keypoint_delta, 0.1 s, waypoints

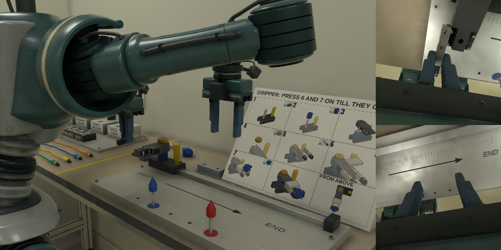R 89 207 813, -1 100 -1, 73 0 -68, 55. L -176 275 989, 0 100 1, 71 1 -71, 11. Base. Camera 388, 0 23 97, 100 0 0

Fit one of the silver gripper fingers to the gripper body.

R500499499499500503499502503 L506503484492500509508500492 B500500500
